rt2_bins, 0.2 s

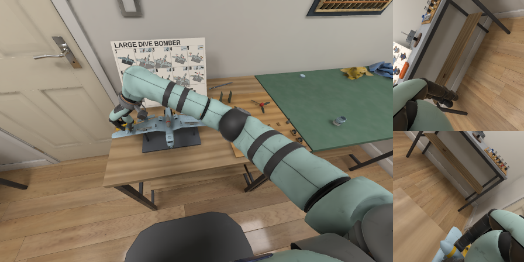R 488 165 938, 0 -4 -100, 3 100 -4, 0, tips 13 30 104, 14 46 106, 6 38 52. L 147 556 903, -21 -1 -98, -15 -99 5, 81, tips 13 10 103, 18 -89 104, 3 -90 105. Base. Camera 148 -12 1338, 58 -13 -80, -18 -98 3

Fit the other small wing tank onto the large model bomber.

0 129 128 125 127 128 127 254 128 128 128 128 128 128 128 128 128 128 128 128 128 128 128 0 128 128 128 128 128 128 128 128 128 128 128 128
